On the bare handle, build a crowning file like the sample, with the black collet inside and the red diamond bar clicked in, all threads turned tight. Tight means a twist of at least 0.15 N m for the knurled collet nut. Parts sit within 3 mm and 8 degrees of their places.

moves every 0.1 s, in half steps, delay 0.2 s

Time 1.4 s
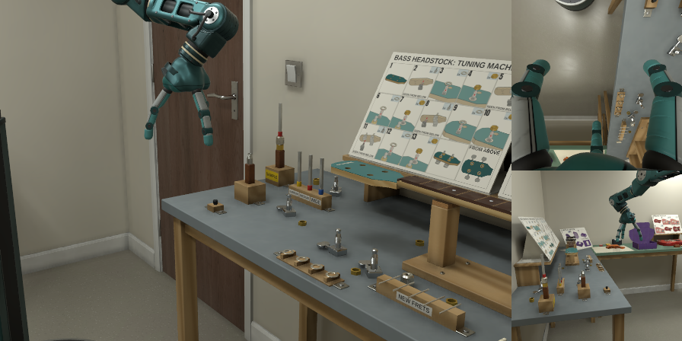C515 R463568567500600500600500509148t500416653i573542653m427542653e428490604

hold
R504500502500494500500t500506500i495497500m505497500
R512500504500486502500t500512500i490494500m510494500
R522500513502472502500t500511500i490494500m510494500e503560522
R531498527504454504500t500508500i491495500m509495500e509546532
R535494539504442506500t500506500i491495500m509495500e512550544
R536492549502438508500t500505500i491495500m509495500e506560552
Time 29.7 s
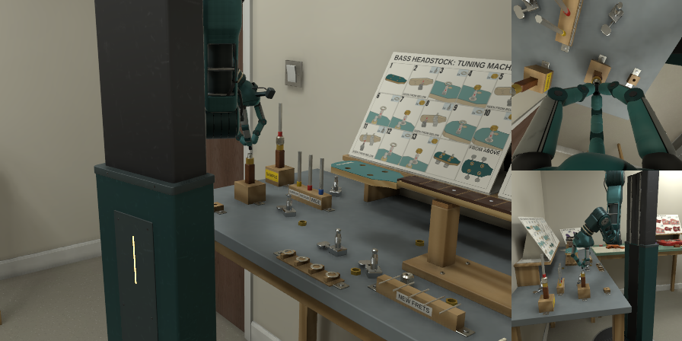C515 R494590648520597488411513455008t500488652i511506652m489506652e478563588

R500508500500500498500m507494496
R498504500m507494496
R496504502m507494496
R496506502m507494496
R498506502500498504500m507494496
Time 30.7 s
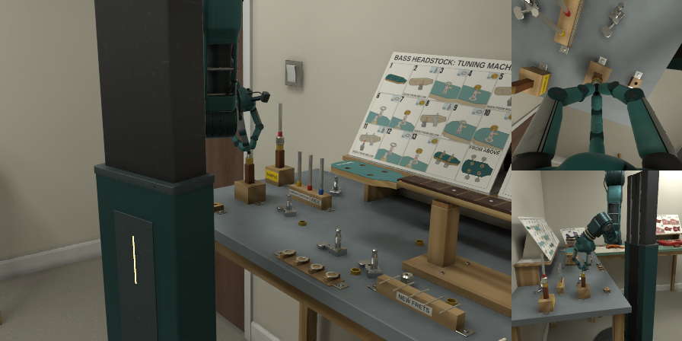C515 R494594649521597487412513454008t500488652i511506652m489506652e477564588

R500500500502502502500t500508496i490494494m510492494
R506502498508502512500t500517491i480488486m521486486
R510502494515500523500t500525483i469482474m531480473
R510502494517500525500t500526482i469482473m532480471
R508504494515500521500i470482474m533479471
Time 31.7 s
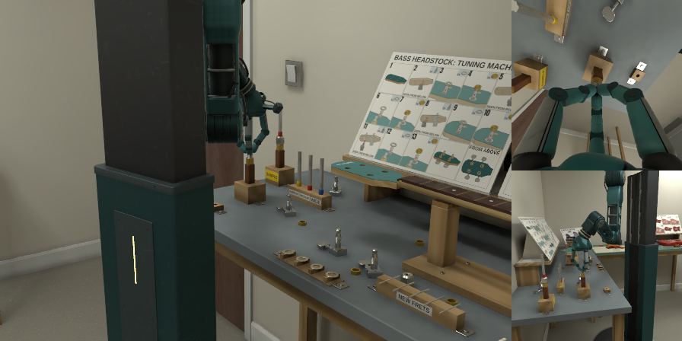C515 R495596648501600501410501456006t500489651i509505651m488507652e481565579

Rt500499499i501501499m499501499
Rt500499499i501501499m499501499
Rt500497500i502501500m497501500
Rt500497500i502501500
Rt500498500i502501500
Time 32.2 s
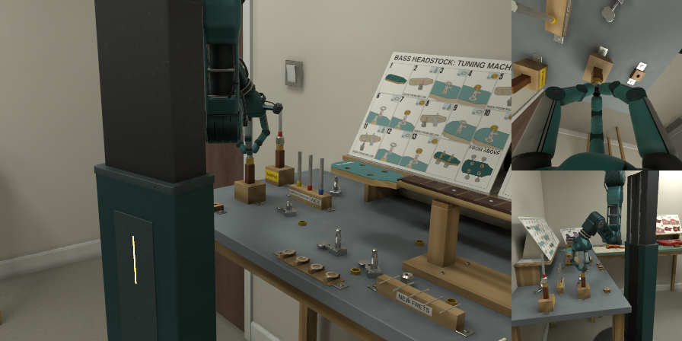C515 R495596648501600501410501456013t500486650i512507651m486508652e481565579

Rt500498501i503502501m499501500
Rt500498501i503502501
Rt500498501
Rt500498501i502501501
R500498500t500496501i504502501m497502500
R500486498t500493500i506503500m495503500
R500472492500502500500t500494500i505503500
R503472472498508502500t500497500
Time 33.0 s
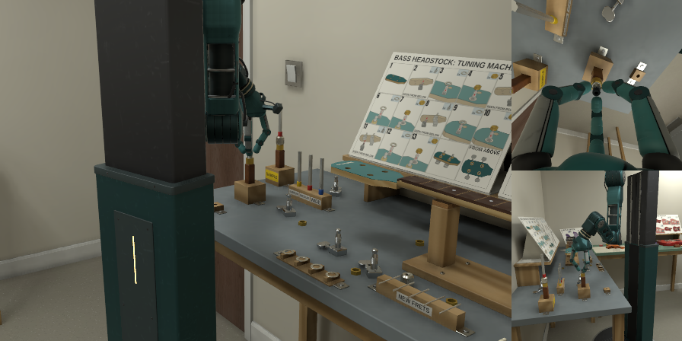C515 R495595648501600501410501456024t500480652i518510652m482510652e480565580

R506482448498514504500
R515496421496522506500
R525506403492530506500
R534514395490536506500
R542520394488540506500
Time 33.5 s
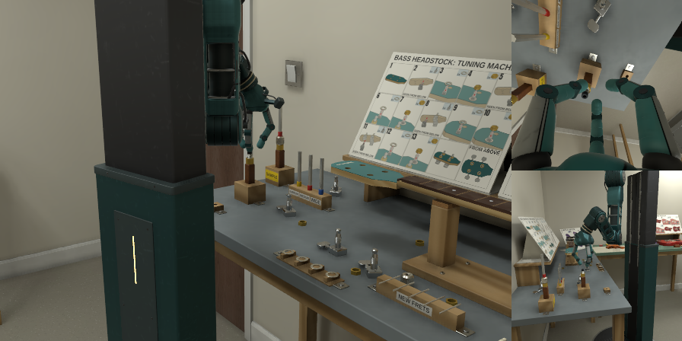C515 R497591634498600499405498469033t500475652i522512652m479512652e481566570

R548522396486542506500
R553522400482542507500
R557516400482544507500
R559510400484546507500
R557504402488546506500
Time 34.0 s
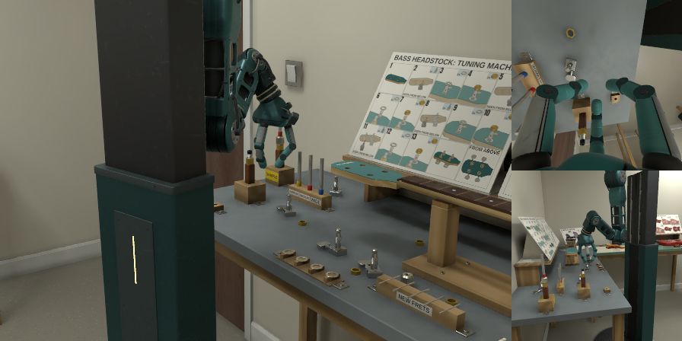C515 R510596605488599490401489508033t500475652i522513652m479512652e475565557

R555502404492542506500
R553500402498536504500
R552500398504534502500
R552500396508530498500
R552502396508528494500
